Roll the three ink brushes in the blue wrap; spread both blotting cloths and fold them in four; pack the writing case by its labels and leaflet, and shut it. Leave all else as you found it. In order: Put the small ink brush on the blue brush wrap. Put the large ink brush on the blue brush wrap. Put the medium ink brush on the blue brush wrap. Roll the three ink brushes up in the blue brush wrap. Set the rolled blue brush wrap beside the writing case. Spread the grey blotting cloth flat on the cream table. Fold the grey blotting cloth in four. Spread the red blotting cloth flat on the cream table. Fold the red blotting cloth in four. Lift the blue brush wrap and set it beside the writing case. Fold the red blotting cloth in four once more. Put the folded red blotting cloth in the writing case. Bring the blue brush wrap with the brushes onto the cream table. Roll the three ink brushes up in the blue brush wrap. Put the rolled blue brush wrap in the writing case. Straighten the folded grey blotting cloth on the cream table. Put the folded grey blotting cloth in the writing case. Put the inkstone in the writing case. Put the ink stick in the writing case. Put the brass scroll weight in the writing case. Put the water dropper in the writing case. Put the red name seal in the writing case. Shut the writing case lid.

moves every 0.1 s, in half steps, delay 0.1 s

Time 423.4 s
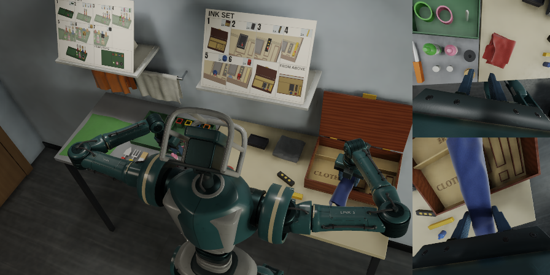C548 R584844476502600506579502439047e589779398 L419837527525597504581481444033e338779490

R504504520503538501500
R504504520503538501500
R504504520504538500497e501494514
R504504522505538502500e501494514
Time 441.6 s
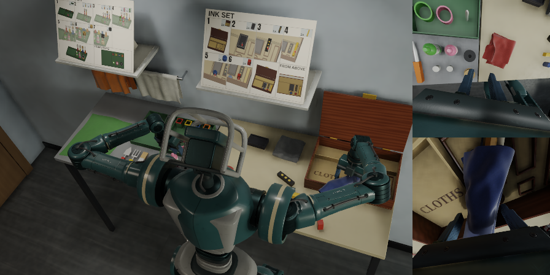C548 R587870485480595476578501438082e588788430 L419837527525597504581481444033e338780490

R502500499500500500495
R502500499500500500495
R500500500500500500495
R500500500500500500495
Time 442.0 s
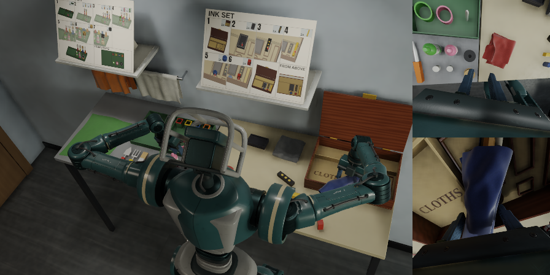C548 R588870485480595476578501438072e588788430 L419837527525597504581481444033e338780490

R500500500500500500495
R500500500500500500495
R499500498500500500495
R499500498500500500495
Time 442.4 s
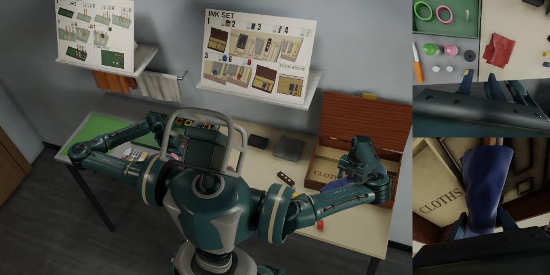C548 R588870485480595476578501438062e588788429 L419837527525597504581481444033e338780490

R502500499500500500495
R503500501500500500495
R500500500500500500495
R498500501500500500495
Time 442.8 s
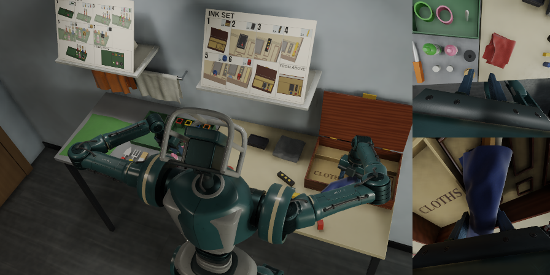C548 R588870485480595476578501437052e588788429 L419837527525597504581481444033e338780490

R500500500500500500495
R500500500500500500495
R500500500500500500495
R500500500500500500496
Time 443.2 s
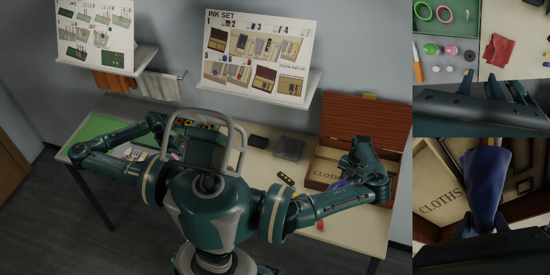C548 R588870485480595476578501437042e588788429 L419837527525597504581481444033e338780490

hold
hold
hold
R500500500500500500495
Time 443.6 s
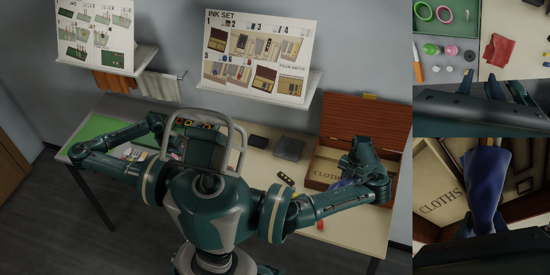C548 R588870485480595476578501437041e588788429 L419837527525597504581481444033e338780490

hold
R500502500500500500495
R500502500
hold
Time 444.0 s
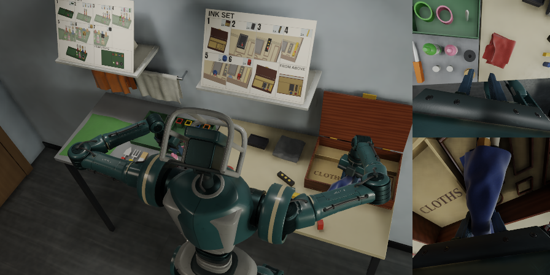C548 R588869485480595477578501437036e588788429 L419837526525597504581481444033e338779490

R499502498500498500495
hold
R499502498500498500505
hold
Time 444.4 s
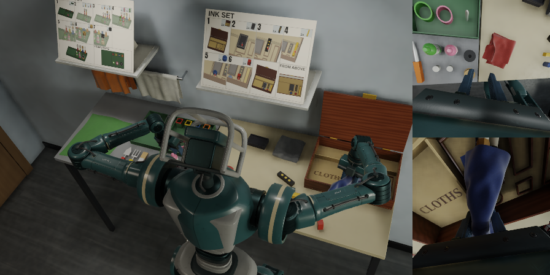C548 R588869485481595477578500437035e588787429 L419837526525597504581481444033e338780490

R500502500498498501505
hold
R498504501501498502505
hold
